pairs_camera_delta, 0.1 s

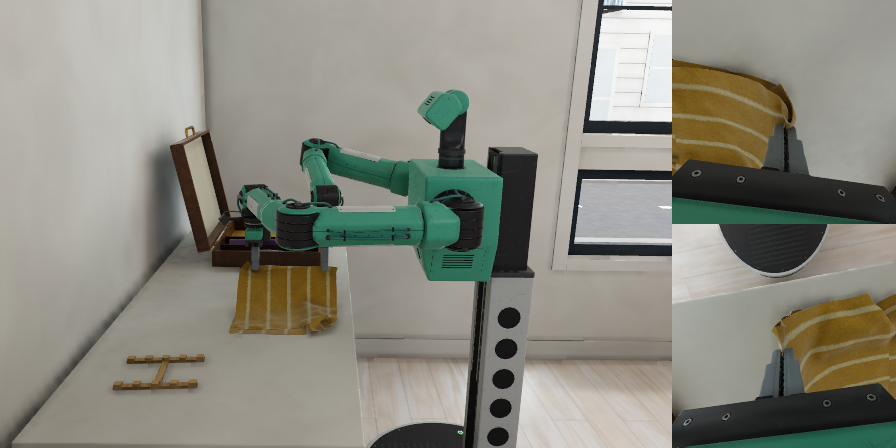R -34 124 1782, -2 97 25, 2 25 -97, 2. L -239 122 1781, -3 97 26, -2 -26 97, 3. Base. Camera 686, 2 -97 -25

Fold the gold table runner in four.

R: position x=+0 y=-21 z=-9 rotation rx=+0.0 ry=+0.1 rz=-0.1 grip=+3 | L: position x=+0 y=-20 z=-9 rotation rx=-0.1 ry=+0.1 rz=-0.1 grip=+3 | base forward=+0 left=+0 turn_left=+0.0
